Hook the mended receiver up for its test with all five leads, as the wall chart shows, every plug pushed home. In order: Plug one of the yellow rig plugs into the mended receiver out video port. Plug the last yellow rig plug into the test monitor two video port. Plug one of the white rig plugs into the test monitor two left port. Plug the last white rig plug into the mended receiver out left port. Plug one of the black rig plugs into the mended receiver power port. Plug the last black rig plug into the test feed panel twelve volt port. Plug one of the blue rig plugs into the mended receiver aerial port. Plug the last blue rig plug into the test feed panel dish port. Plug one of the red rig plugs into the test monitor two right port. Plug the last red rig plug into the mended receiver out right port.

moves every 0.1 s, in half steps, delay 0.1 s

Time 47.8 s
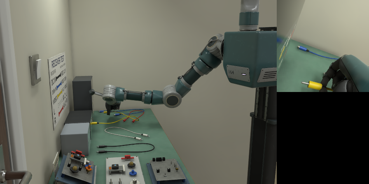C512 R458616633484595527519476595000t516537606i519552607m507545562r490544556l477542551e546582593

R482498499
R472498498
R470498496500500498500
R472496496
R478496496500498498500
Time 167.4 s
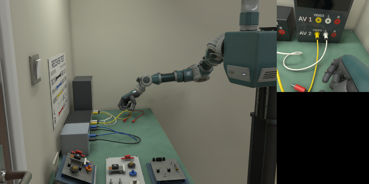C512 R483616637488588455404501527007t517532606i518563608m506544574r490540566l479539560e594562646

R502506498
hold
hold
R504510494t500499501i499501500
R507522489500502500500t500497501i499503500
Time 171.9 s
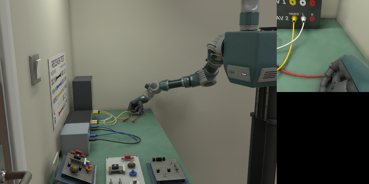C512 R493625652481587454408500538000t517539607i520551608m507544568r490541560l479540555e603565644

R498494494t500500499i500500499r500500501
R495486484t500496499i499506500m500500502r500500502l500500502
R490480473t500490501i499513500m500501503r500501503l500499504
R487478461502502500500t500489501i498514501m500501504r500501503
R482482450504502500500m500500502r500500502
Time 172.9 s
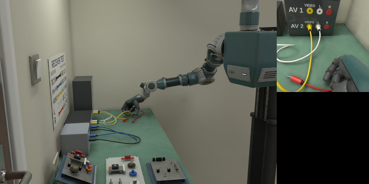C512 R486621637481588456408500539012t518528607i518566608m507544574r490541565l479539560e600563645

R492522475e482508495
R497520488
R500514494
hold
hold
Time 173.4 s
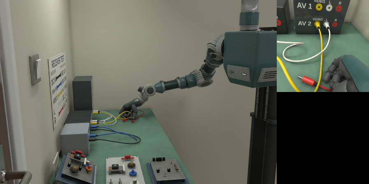C512 R484625631481588457408500539011t518529607i518565608m507544574r490540566l479539560e597566644

R502500498
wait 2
Rt500500499
R504500498
R504502498
hold
Ri500500499
hold
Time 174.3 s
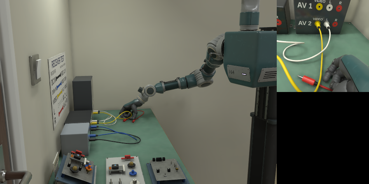C512 R484625631481588457408499539011t518529606i518565608m507544574r490540566l479539560e597566643

Rt500500501
Rt500502501i500498501
Rt500504501i500496501
hold
Rt499504500i500495500
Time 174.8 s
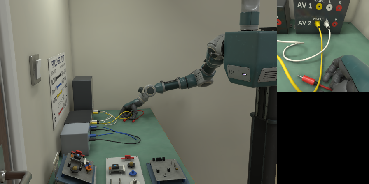C512 R484625631481588457408499539007t518532607i518563608m507544574r490540566l479539560e597566644

Ri501495500
Ri501495500
Rt500502500i501495500
Rt499502500i500495500
Rt499503500i500495500
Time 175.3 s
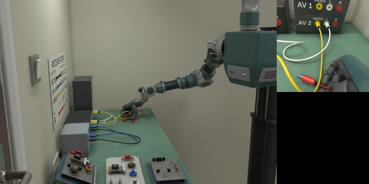C512 R484625631481588457408500539002t518534607i519557608m507544574r490540566l479539560e597566643

Rt499503500i500495500
Rt500503500i501495500
Rt500504500i501495499
Ri501495499
R500502498t499505499
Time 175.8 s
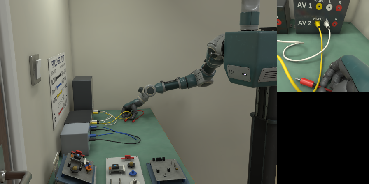C512 R484625631481588457408500539000t518537607i519551609m507544574r490540566l479539560e597566644

Rt499501499i500499499
Rt501511493i502490492m500500499r500500499l500500498
Rt502521486i504481484m500500497r500500497
Rt504527480i506477478l501500497
Rt504525482i506478480m500500497r500500497
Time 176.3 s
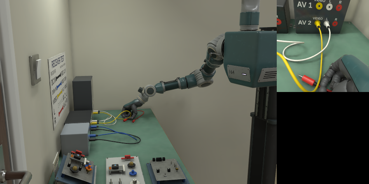C512 R484626631481588457408500539000t518538605i520550607m507544572r490540564l479539558e597566643

Rm500500497r500500497l501501497
Rm500500497
Rt504525482i506478480m500500497r500500497l500500498
Rm500500497r500501497l500500498
Rm500500497l500500498
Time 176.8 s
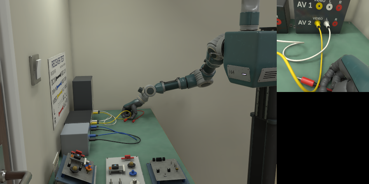C512 R484626631481588457408500539000t518539606i519550607m507544567r490540560l479540554e597566643

Rt504525481m500500497r500501497l500501498
Rm500500497l500501498
Rm500501498r500501498
Rl500501499
Rr499502499l500501499
Rm500501499
R504500502
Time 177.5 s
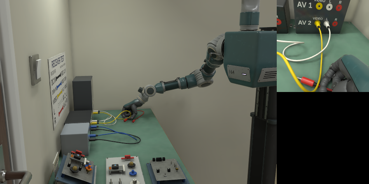C512 R484626631481588457408500539000t518539606i519550607m507545563r490543556l478542551e597566643

R511500513
R520500524
R523500532
R525500538i506477479
R523498542500498500500
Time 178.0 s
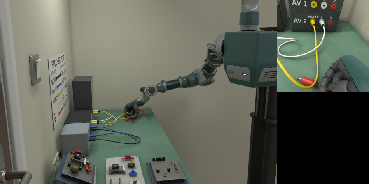C512 R488626637481588457408499539000t518539606i519550607m507545562r490543556l478542551e600564645

R519498540
R517498541
R515498537500498500500t503522484i505479482
R512500531t503521486i505481484
R508498521t502517489i504484487m500500499r500501499l500500499
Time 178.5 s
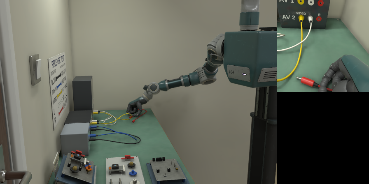C512 R492626648482588457407500538000t518539606i519550608m507545562r490543556l478542551e603562646

Rt501513492i503487491
hold
R500500498t501513492
Rt502515491i503486490m500500501l501500501
Rt502516490i503486489
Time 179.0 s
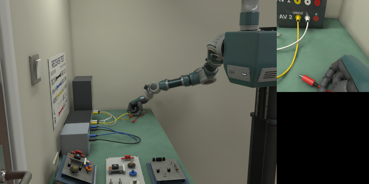C512 R493625649482588457407499538000t518538607i519550608m507545562r490544555l478542550e603562646

Rt502519488i504483487r500500501
Rt503521486i505481485
Rt502517489i503486488m500499502r500499502l500499501
R500498498t501505496i501499495m499500504r500499503l501499504
R500494498t500496499i499510499m499499507r500496506l501498507
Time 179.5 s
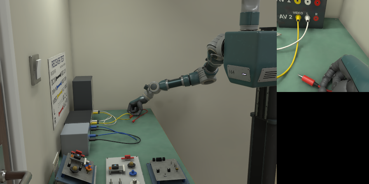C512 R493625649482588457407500538000t518538606i519551607m507545564r490543557l478541552e603562646

R500488498t499493500i498512500m499499509r500498505l500499504
R502482494496504502500t500491501i498512501m500499507
R503476490490510505500t500495501i499506501m500499504r500500502l500500502
R503474486485516507500i500501501m500500502r500500502
R503472484483520509500t500501500r500500502
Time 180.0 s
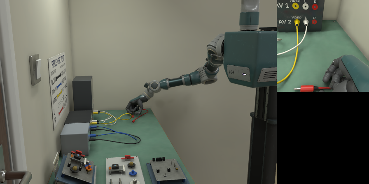C512 R493621648477585453410500543008t518531606i518564608m506543573r490540563l478540558e606562645

R501476484483518509500r500500502
R501480488487514507500r500500502l501500501e514504495
R501486492492508503500
hold
Rl500499501
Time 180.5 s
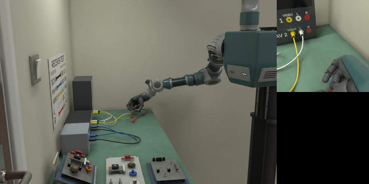C512 R493617646468579448415500552007t518532606i518563608m506544574r490540566l479540559e609563644

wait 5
R498498496
hold
hold
R502500498
hold
R506494498502496500500
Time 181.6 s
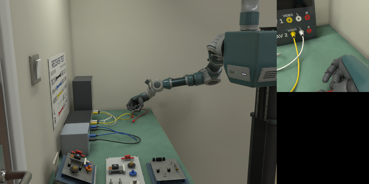C512 R492617645468579448415500552007t518532606i518563608m506544574r490540566l478539560e609563644

R514476499502488500500
R524460502500480500500
R528452502500472500500
R524458502502466498500
R512474501502460500500
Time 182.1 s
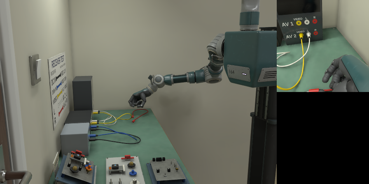C512 R498609646478580444407500536007t518532606i518563608m506544574r490540566l478539560e611560646

R494498500500460500500
R476528498500466500500
R468542495502472498500
R472542496502480498500
R480528496502486500500
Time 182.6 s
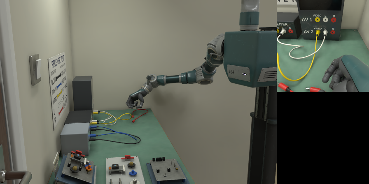C512 R493615646495580441400500509007t518532606i518563608m506544574r490540566l478539560e596563645

hold
hold
hold
hold
hold
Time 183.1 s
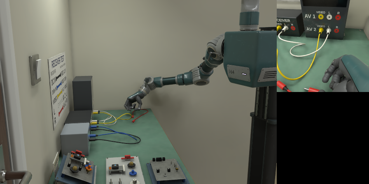C512 R492616646496581441400499506007t518532606i518563608m506544574r490540566l478539560e594564645

R502500500
hold
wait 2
R501510486500498500500t500497500i500503499
R500522478
R500534474500496500500
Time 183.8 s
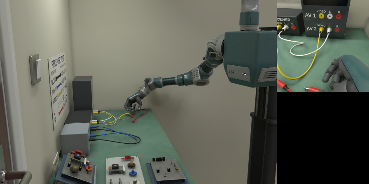C512 R492619644496581441400500505010t517530606i518565608m506544574r490540566l478539560e593565644

R500534478
R501530486
R501520492
R500510496
R502504498
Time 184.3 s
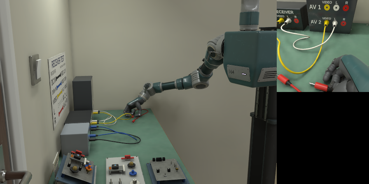C512 R492625641497581441400499504011t518529606i518566607m506544574r490540566l479539560e592568642

hold
hold
R502502498t500505500i500496500
hold
Ri500496500
Ri500495500
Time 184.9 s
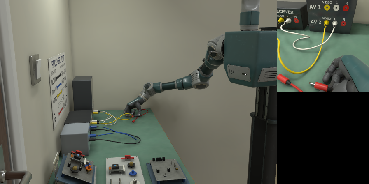C512 R492625641497581441400499504007t518532606i518563607m506544574r490540566l479539560e592568641

hold
Rt500501500i501495500
Rt500502500i501495500
Rt500503500i501495500
Rt500503498i500496498
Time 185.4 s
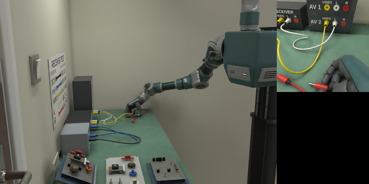C512 R492625641497581441400499504001t518534607i519557608m506544574r490540566l479539560e592568641

Rt502514492i503487491m500500498r500500498l500501498
Rt503523485i505479484m500500497r500500497l501500497
Rt504526482i506476481m500500497
Rm500500497r500500497l501501497
Rm500500497r500500497l501500497
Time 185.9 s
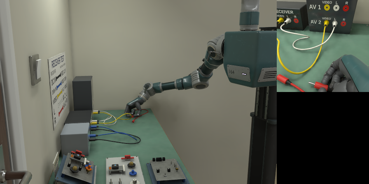C512 R491625641497581441400499504000t518536606i519556608m506544571r490540563l479539557e592568641

Rm500500497
Rm500500497r500500497l500500498
hold
Rm500500497r500501497l500500498
hold
Rm500500497l500501498
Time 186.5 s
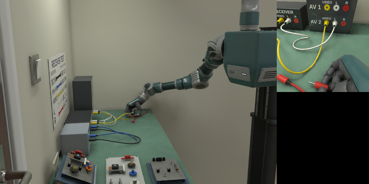C512 R492625641497581441400499504000t518537606i518556608m506544565r490541558l479539553e592568641

hold
Rm500501498r500501499
hold
R504498498
R504484498500502498500r499501499l500501499e503488510
R502468498500504498500e511478517
R502450498500514494500t503522485i505477483
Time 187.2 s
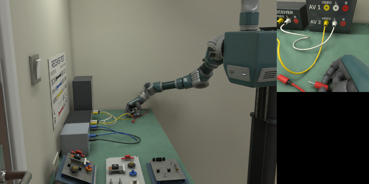C512 R492622641497581441400500506000t518537606i518556608m506545563r490542556l478541551e593566643

R502446498499522492500t502518489i504481487m500501498r500501498l500501499
R502462496499516492500t501514492i503485490
Rt502515491i504484489m500501499r500501499
R500498498500502500500t502513493i503486491
Rm500500501
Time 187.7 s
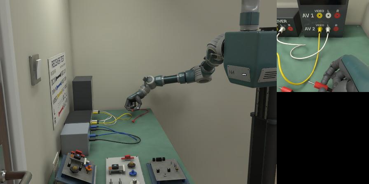C512 R492615641495581441401505516000t518536606i518556609m506546561r490543555l478542550e597561647

Rr500500501l500500501
Rm500499501
R502498498
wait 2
R496486500498516494500
R490476501497532486500
